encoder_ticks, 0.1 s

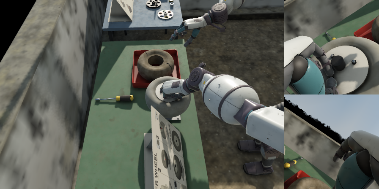R joints 135 78 -124 131 1 -36 92, 694 -282 257, 54 15 -83, 80 21 56, 58, tips 21 4 153, 21 111 154, 8 55 93. L joints 132 38 -120 110 55 -46 83, 746 47 170, -3 -14 -99, -98 18 1, 0, tips 26 -45 134, 29 -72 136, 8 -56 79. Torso joints 424. Base. Camera 836 691 1043, 6 -60 -80, -100 -3 -4
3580,2941,637,3535,2056,1639,3090,58,21,4,153,21,111,154,8,55,93,3553,2483,682,3305,2673,1522,2997,0,26,-45,134,29,-72,136,8,-56,79,424,0,0,2048

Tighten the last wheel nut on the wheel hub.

3580,2942,637,3534,2056,1641,3090,59,22,4,153,22,112,154,9,55,92,3524,2442,725,3325,2627,1300,3272,3,26,-42,134,29,-75,136,8,-56,79,424,0,0,2048
